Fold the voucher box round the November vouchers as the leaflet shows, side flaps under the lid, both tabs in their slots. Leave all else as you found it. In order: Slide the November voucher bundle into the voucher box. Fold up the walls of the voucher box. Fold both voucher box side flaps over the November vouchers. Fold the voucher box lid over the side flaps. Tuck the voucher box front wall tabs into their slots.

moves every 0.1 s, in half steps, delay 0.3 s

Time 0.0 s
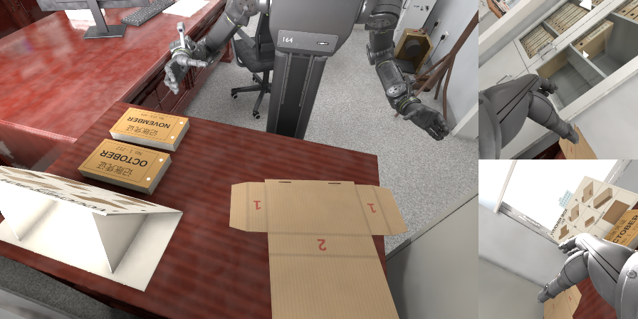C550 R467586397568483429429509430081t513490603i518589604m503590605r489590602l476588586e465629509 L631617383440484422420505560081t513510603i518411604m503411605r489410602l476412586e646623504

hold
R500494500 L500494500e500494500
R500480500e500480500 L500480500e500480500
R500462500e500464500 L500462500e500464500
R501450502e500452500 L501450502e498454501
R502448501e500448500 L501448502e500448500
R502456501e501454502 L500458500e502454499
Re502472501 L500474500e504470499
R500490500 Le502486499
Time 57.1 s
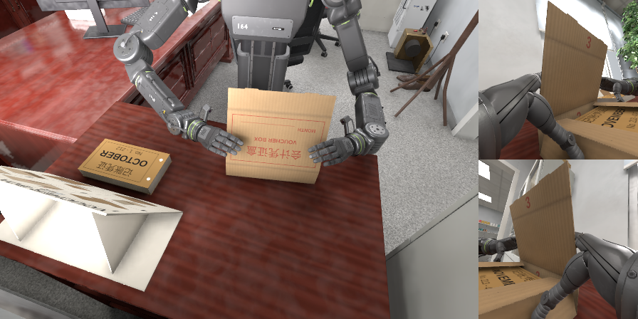C550 R499625368584547473518428433081t516469589i518610590m503611590r490611588l474605569e414598448 L546625362412547494534572561081t514531589i518390589m503389591r489389587l474394569e610621448

R493528536531502533500 L513528534519498462500i499501500e568434495
R481504526520500529500 L514524530514500467500
R466464503506502521500i499500500 Lt499500500
R458424484496504513500t500505504m500495504r500494504l502496505 L504506509
R459400479492504510500
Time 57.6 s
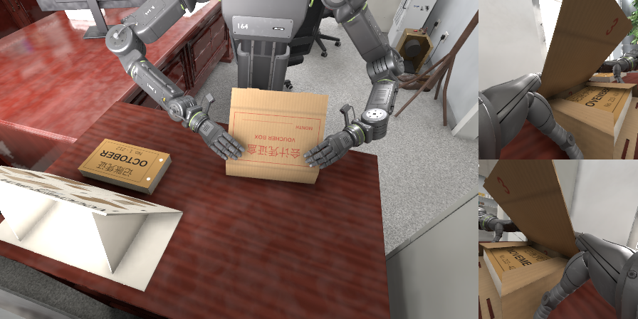C550 R498632375572567485528452417081t513469589i518610590m503611590r490611588l474605569e409593450 L549632369426567502547549574081t513531589i517390590m503389591r489389587l474394569e625610450

R468388484491504508500t500509508m500491508r500490508l501496505 L500500502500500498500i501500501
R480384490491504506500i500499501m500501499r500497503
R493382497491504506500t500506503i500494504m500499499r500498501l501498502
R509382506489504506500t500497498i500496504m500495503r500497502l501496504
R529386513489504506500t500501501i500492507m500489508r500491506l501491507
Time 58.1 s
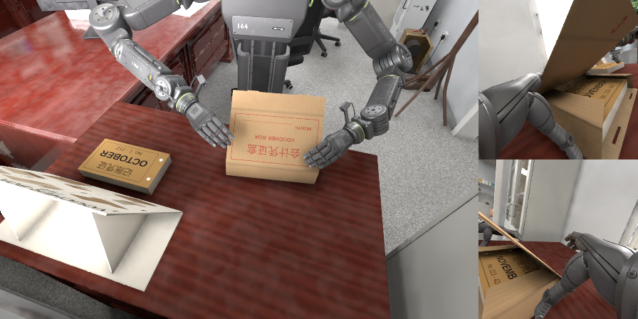C550 R490615372565574482530453417081t513476595i517610590m503604597r490603594l475601575e403579449 L550633370430572504550544575081t513531589i518390590m503389591r489389587l474394569e628606449

R549396519489504506500t500506504i500490508m500490508r500489507l500489509e507490482
R570414523489504504500t500509505i500487508m500489506r500488505l500490507e523504463
R590434523489506504500t500508504i500486507m500488503r500488503l500491506 L498500502i500500499
R604458523489506504500t500506503i500487505m500488502r500489501l501491505
R612478521489506506500t500506503i500490503m500490501r500489500
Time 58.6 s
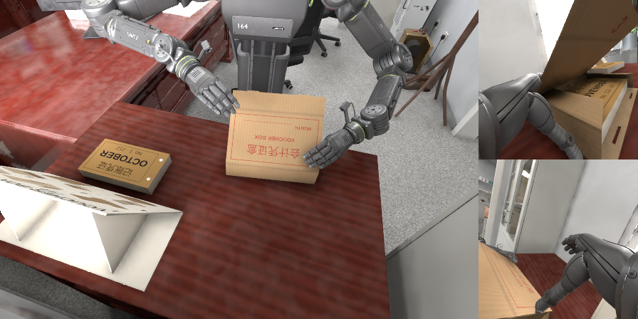C550 R494591373561575474530448420081t513481599i517599599m503595603r490593601l476591584e401571449 L550633370430572504550544575081t513531589i518390590m503389591r489389587l474394569e629606449

R614498521489504506500t500507502i500492501r500495500
R616512518489504506500t500511502i500494500m500495500r500495500l500496502e592552425
R595518516491504504500t500509501i500495500m500495500e581546444
R557512511t500506500i500495500l500497501e550524466 Li499501501
Rt500505500e522512488
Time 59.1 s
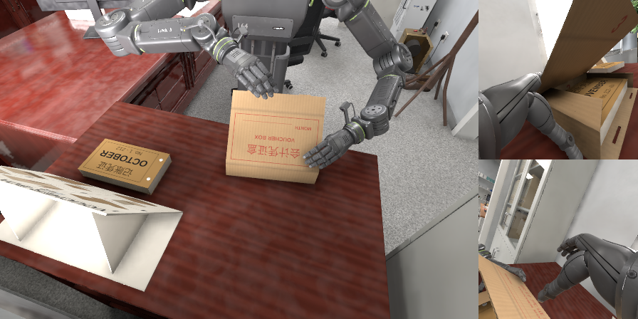C550 R517585377556576466530444423075t513492604i517581605m503580605r490578602l477580590e413578435 L550633370430572504550544575081t513531589i518390589m503389591r489389587l474394569e628605449

Rt500503500
Rt500510501i500494501m500497500
Rt500502500i501500500m500499500
Ri500501500
Rm500501500 Li501500501
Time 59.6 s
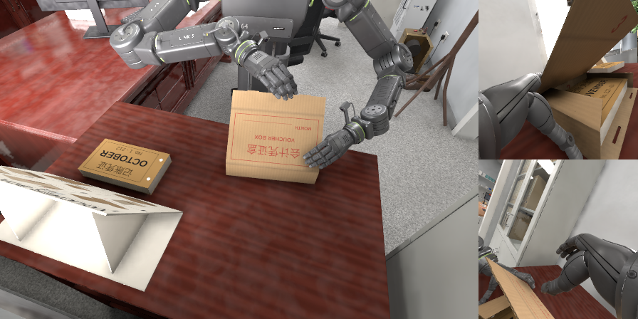C550 R527587378554575463529441424060t513502605i517575605m503575605r490575602l477577591e423584428 L550633370430572504550544575081t513531589i517390590m503389591r489389587l474394569e628605449

Ri500501500
R498500500
hold
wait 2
R501524528502502502500 Li500501500
R504550552505506505500
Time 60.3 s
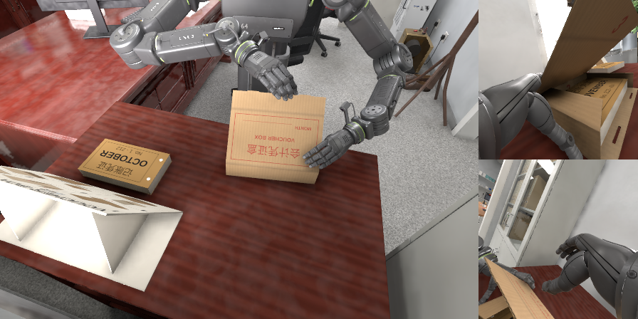C550 R527588378554575463529441424058t512504604i518575605m503575605r490575602l477577591e423584428 L550633370430572504550544575081t513531589i518390590m503389591r489389587l474394569e628605449

R507578566512510512500 Li500500499
R511590565520514519500e529544503 L500494500502500500500
R511602557525516524500e538538495 L507472493511494496500
R509610547527518525500e542538494 L513444481523488492500t500498503i500502503m500504503r500502503l501502503
R507616535529518525500e542540498 L509424472532486488500t500496504i500505504m500506504r500505504l501504505
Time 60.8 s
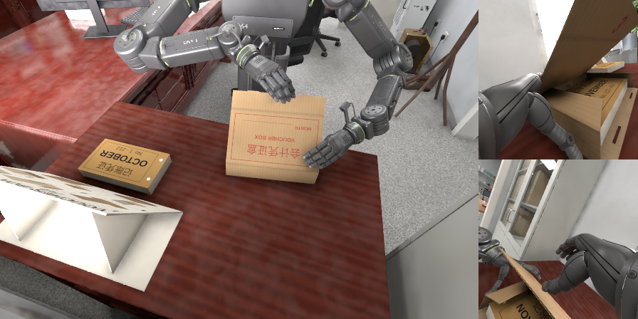C550 R527595384551578464529445422058t512504604i518575605m503575605r490575602l477577591e424589430 L550633370430572504550544575081t513531589i518391590m503389591r489389587l474394569e628605449

R503618524527516525500e541540502 L496418468536484487500t500493506i500507506m500508506r500507506l502506507
R501604516518512519500t500498500e528536509 L476424468536482487500t500491507i500506505
R498584511e515532515 L455434470536480487500t500492506i500506505m500507505r500506505l501506506
R497552507501504504500t500498500e507522513 L434452474536482487500t500494504i500508506r500510507
L421472479536482487500t500494502i500509505m500507504r500512507l500506505
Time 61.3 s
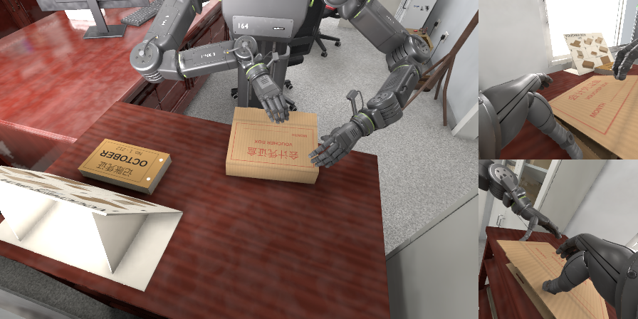C550 R529619394533591475526466410057t512505605i518575605m503575605r490575602l477577591e433598429 L551623366434574512547528584081t513527593i518395594m503395595r489394591l475398574e633594441

Rt500497500 L413492482536482487500t500495503i500509505m500511506r500512505l500509507
R500504500 L412510486536482487500t500494503i500510504m500512504r500507503l500510507
Rt499496500 L415526492536482487500t500494503m500511502
L420542495536482487500t500492503m500503501r500506501
L431556499534482487500i500502501m500503501r500505500l501503502
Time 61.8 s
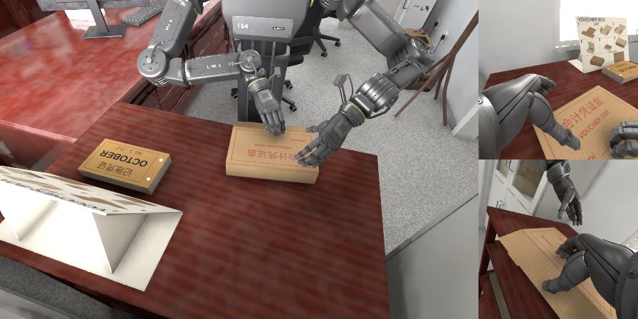C550 R529630395527593477524470408057t513505605i518575605m503575605r490575602l477577591e435602431 L538614361439576524537499593081t512516600i518406602m503406603r490408601l476407582e625592426

L443564503532482488500i500504501
L463558507523488492500t500496501
Rt499499499 L482546514t500494502i500505501
L496526519t500498500i500500499
Rt498499499 L502512522t500496501i500502501m500501500
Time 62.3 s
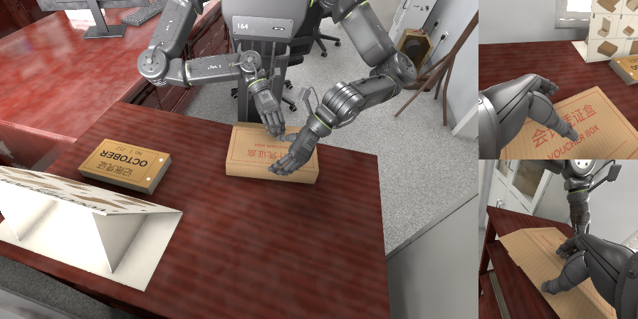C550 R529630395527593477524470408059t513503605i518575605m503575605r490575602l477577591e435602431 L523624360442573537523471593080t512507604i518415605m503416606r490416602l477416588e610598415

L501502518t500490502i500504501m500503500
Rt498500500 Lt500486502i500507501m500504500
Lt500495501i500503500m500502500r500506500l499499499
Lt500503499i500501500m500501500
Rt498501501 Lt500512497i500496499m500499499r500499500l500502501
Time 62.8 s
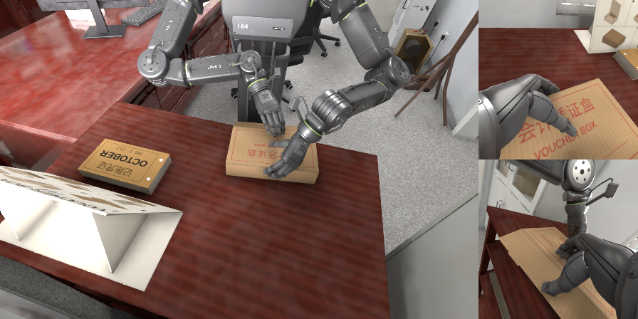C550 R529630395527593477524470408060t513503604i518575605m503575605r490575602l477577591e435602431 L521630363443572539520466592069t512500606i518419606m503417606r490416602l477416588e608600416

Li500496499m500499500
R498502500491498498500t497502501 Li500496499
R496506499481498496500 Li500499500
R494510499470500492500 Ll500502501
R494512501464500491500
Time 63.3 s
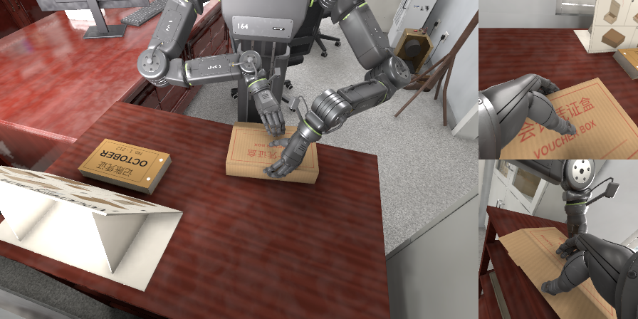C550 R529630395527593477524470408059t513503605i518575605m503575605r490575602l477577591e435602431 L521630363443572539520466592072t512502605i518417605m503416605r490416602l477416588e609600416

R494514499461500489500t497502499
R493514495461500489500t497502499 L499500506
R492512491464500491500e490520531 Lr500501500
R494508491468498492500t498502500
R496502489478498494500
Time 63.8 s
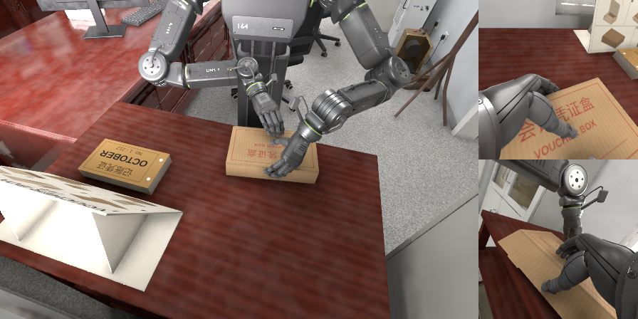C550 R528632394532586460523453415059t513503605i518575605m503575605r490575602l477577591e433607437 L521630363443572539520466592076t512504604i518416605m503416605r490415602l477417588e609600416

R497494486491498498500 Lr500502501l499503501
R497488484502500502500 L499498504
R499486482507500503500 Lm501501500l499503501
R498486480509500502500t497505500 Lm501502500l499501501
R498490480t497507500
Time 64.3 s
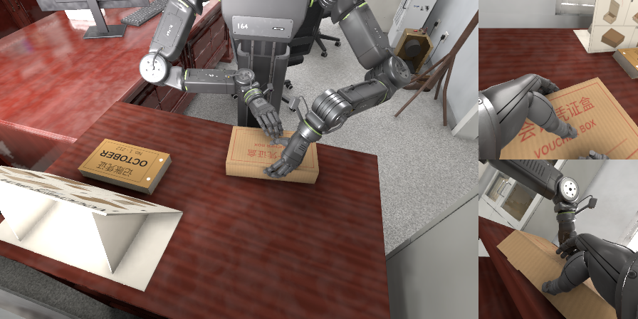C550 R527633392536576446520437425060t513502604i518575605m503575605r490575602l477577591e431610441 L521630363443572539520466592076t513504604i518416605m503416605r490415602l477417588e609600416

R496494480504500501500
R496496480t497508500 Lr500502500l500503501
R497500484t497508500
R498506490500500500500t497508500 Lm499501500l500503501
R497510496t497509500 L499500504l500504501
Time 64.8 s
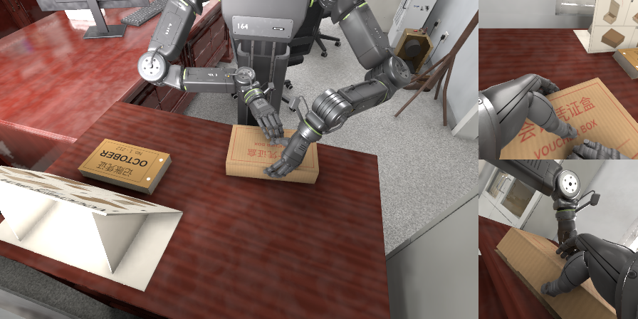C550 R527632388535579450521442422061t513501604i518575605m503575605r490575602l477577591e431608439 L521630363443572539520466592075t513504604i518416605m504417605r490416602l476416588e609600416

R498512498 Lr500503500
R498510500t496506501i500503500m500503500r500503500l500502499 L499500504502498500500
R499508506 Ll500503502
R500508508t496503501i500505500m500504500r500505500l500503499 Ll500504502
R498506509t496501501r500504500 Lm500502500r500503501l500506502
